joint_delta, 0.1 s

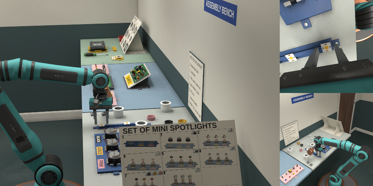R joints 0 -31 133 0 79 -83, 339 -2 35, 0 0 -100, -99 14 0, 46. Base. Camera 118 -1952 858, 20 92 -33, 98 -21 -1

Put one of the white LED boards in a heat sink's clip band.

R499501511500488500500 B500500500
